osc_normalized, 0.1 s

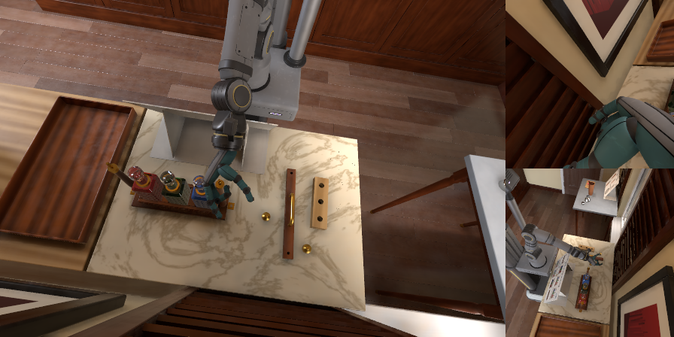R 590 26 329, 73 62 -29, 43 -74 -52, 45, tips 13 0 104, 12 78 106, 5 37 62. Base. Camera 705 44 802, -39 2 -92, -13 99 8

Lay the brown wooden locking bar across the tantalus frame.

[-0.060, 0.149, 0.000, 0.014, 0.108, 0.141, -0.11, 0.000, 0.000, 0.000, 0.000, 0.000, 0.000, 0.000, 0.000, 0.000, 0.000, 0.000, 0.000]
